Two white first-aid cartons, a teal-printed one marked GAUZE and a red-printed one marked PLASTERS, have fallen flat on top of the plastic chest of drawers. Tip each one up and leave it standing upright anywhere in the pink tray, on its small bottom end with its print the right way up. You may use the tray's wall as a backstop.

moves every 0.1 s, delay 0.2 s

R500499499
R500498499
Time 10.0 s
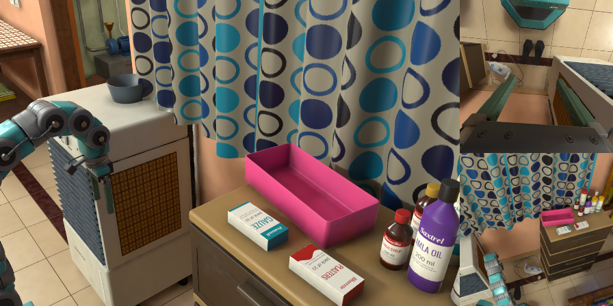C529 R405695522500600500436500577080e362625481

R501492499e500492500
R501484499e501483500
R500478499e500478500
R500473500e500477500
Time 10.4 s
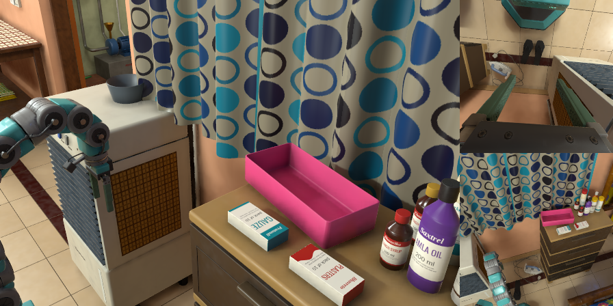C529 R405691522500600500437500577080e362621481

R500474500e500478500
R501478499e500479500
R501479499e500479500
R500479499e500479500
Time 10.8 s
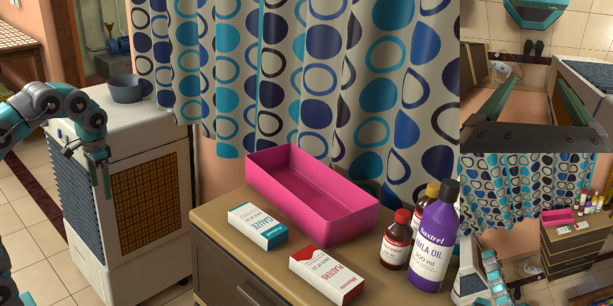C529 R405680522500600500437500577080e362611481

R500479499e500480500
R500482499e500481500
R501488499e499484500
hold
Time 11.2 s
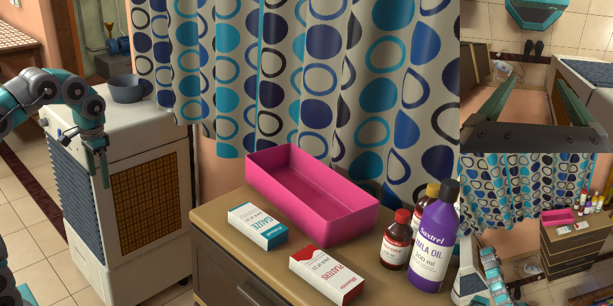C529 R404672522500600500437500577080e362602481

hold
R500500499
hold
hold
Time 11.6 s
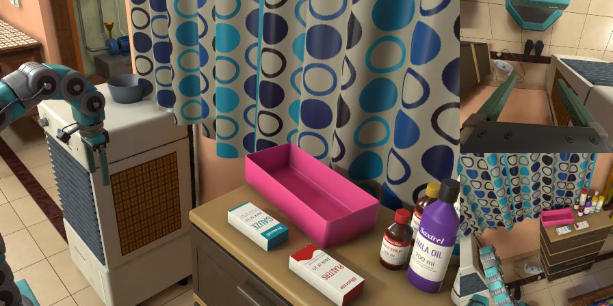C529 R405671522500600500437500577080e362600481

R505496496500499499500
R511491492501498497500
R520485486501497494500
R528479481501495492500
R535474476500494490500
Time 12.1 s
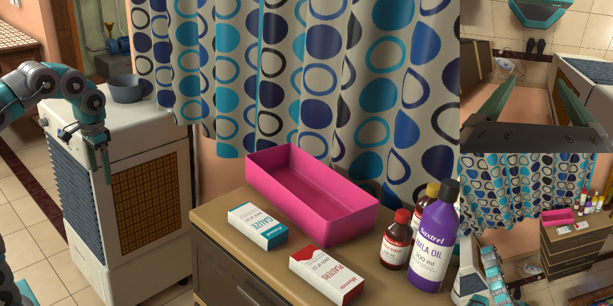C529 R409667519505600501434503575080e362599478

R540470473499493488500
R542469470497491487500
R542470468496490487500
R541470467494491488500
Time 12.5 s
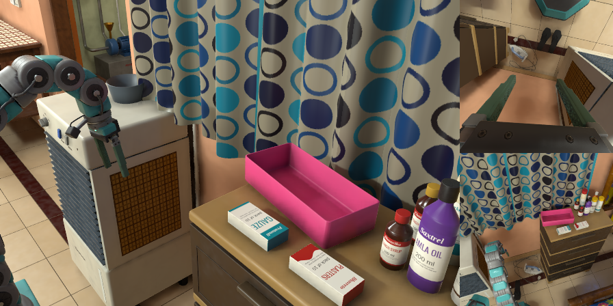C529 R426655508521598501428515567080e364597472

R540470465492491488500
R539470464491490488500
R537468462490490488500
R536470461487490489500
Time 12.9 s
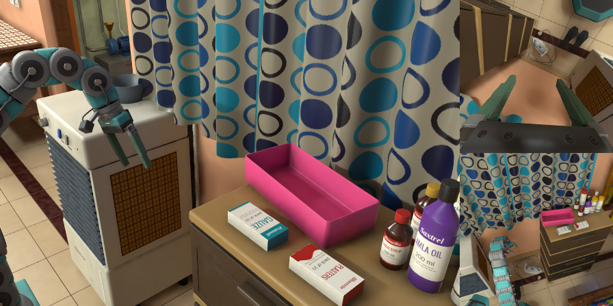C529 R444642493537593495422534553080e368596469

R536471461486489490500
R536471459484489492500
R535473458482490493500
R534473458481490494500
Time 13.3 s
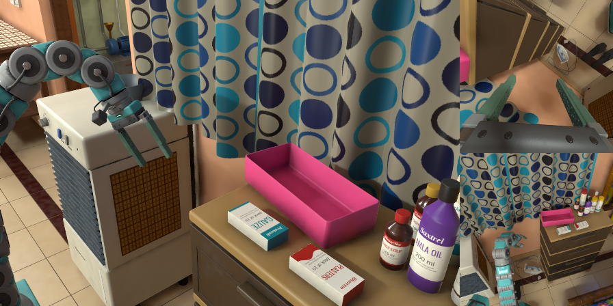C529 R459629475550585484421552532080e373595468

R533474457479489495500
R534477456477489497500
R534477456476489499500
R534479456474489501500
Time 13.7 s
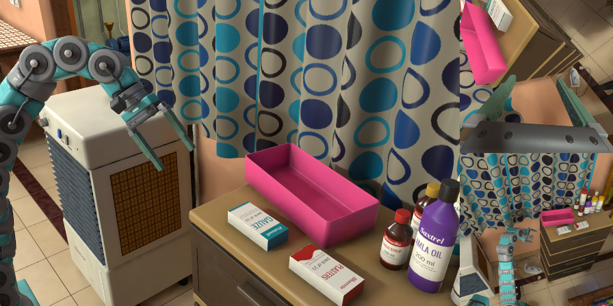C529 R474618457558575469421561501080e383597470

R534482456473489503500
R533486457472489505500
R533489459471490507500
R531492461472491509500
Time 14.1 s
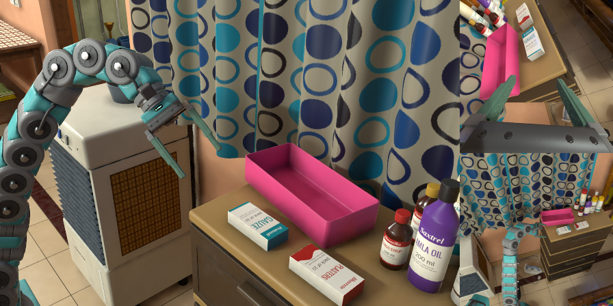C529 R489611437560564452420549465080e398601471

R529496464473491511500
R526500468476493512500
R520501474479495510500
R515502482485496508500
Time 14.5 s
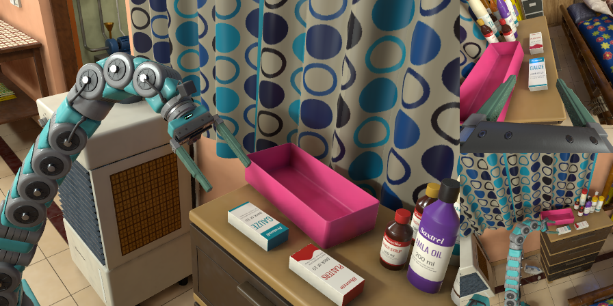C529 R502609422557553437421517441080e413609471

R507500489491497505500
R503499495
R500499498
hold
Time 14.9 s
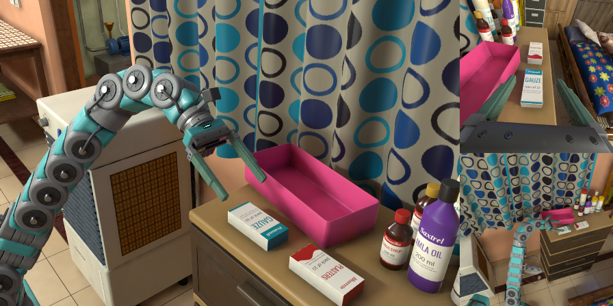C529 R506610416556548432423500437080e418611470

hold
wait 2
R498498500
hold
R498498500
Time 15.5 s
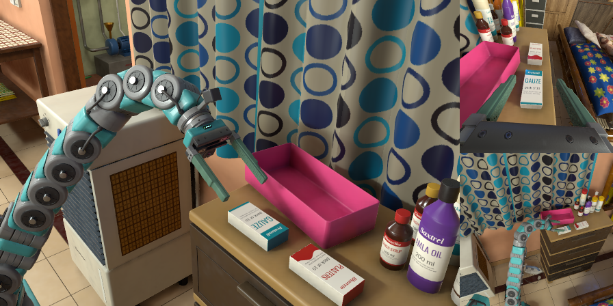C529 R506610416556547432423500437080e418611470

hold
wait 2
R502503496500500500497
R507508492501500501500
R513514486502500502500
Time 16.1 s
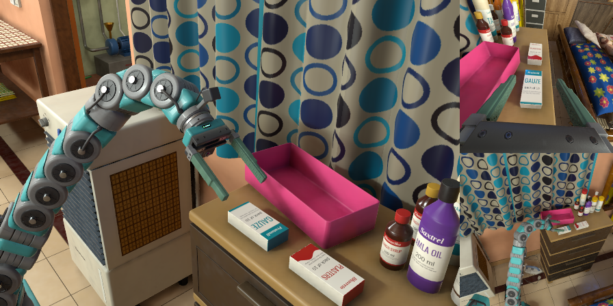C529 R506610416556547432423500437080e418611469

R518519482502500502496
R518521483502500502500
R514518486502500502497
R509518491
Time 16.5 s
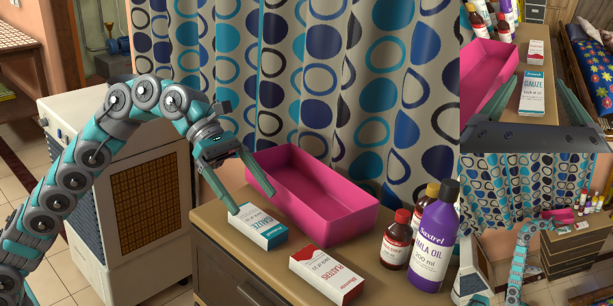C529 R513617410554551433423500437076e428618466

R504515494500500500497
R499509498
R500506500500500499497
hold
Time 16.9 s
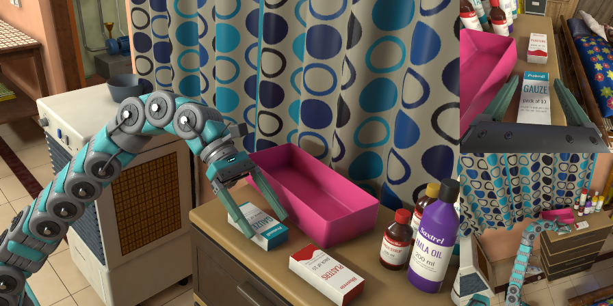C529 R516625406553553434422499437070e428618463

R498499500500499500497
hold
R499499500500500500497
hold
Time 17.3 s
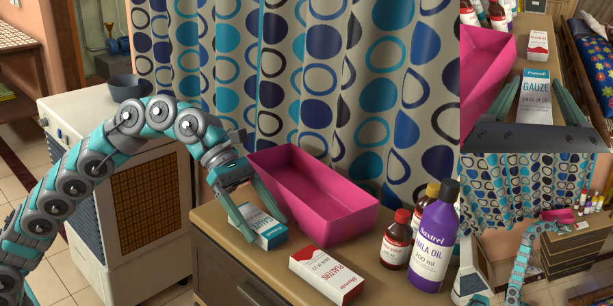C529 R517626406554553434423499437064e426617462

R498499500500500500497
hold
R499499500500500500497
hold
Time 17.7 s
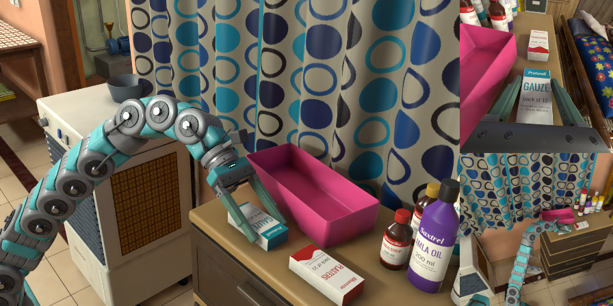C529 R517626406554553434423499437058e426617462

R499499500500500500497
hold
R498498500500500499497
hold
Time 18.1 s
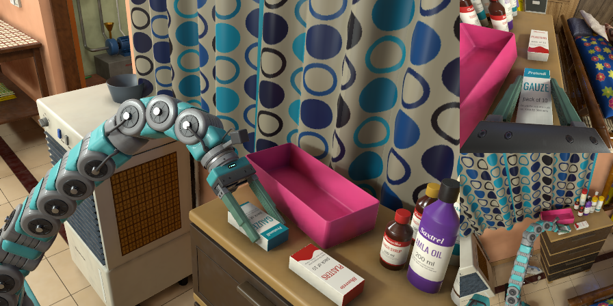C529 R517627406553553434423499437052e426618462

hold
R500500500500500500496
R499500500500500500509
hold
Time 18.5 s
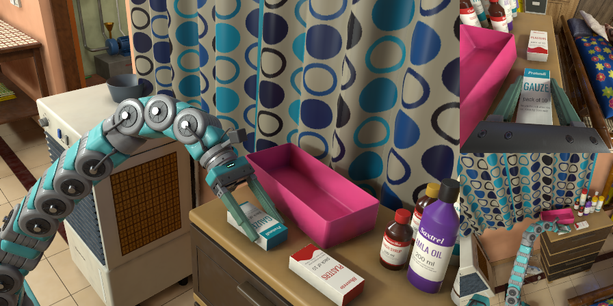C529 R517626406554553434423500437051e426617462

R499499500
hold
hold
hold
